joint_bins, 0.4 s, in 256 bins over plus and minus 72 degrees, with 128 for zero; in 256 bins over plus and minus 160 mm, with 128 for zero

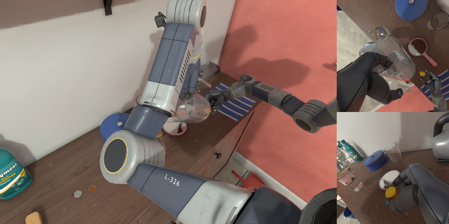R joints 60 40 -57 45 106 -82 -31, 494 -260 84, -24 88 -42, 96 26 0, 14, tips 15 25 125, 15 64 126, 7 45 62, -10 43 56, -22 41 51. L joints 1 73 -47 80 69 -114 152, 468 -80 335, -7 -78 -63, -5 -62 78, 42, tips 16 -18 124, 24 -75 125, 7 -75 125, -10 -43 56, -22 -42 50. Torso joints 649. Camera 192 341 696, 47 -53 -70, -70 -71 7

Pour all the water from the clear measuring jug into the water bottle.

128 128 128 127 128 128 127 1 128 128 128 128 128 128 128 128 128 128 128 128 128 128 128 129 127 127 130 129 129 129 73 128 128 128 128 128 128 128 128 128 128 128 128 128 128 128 130
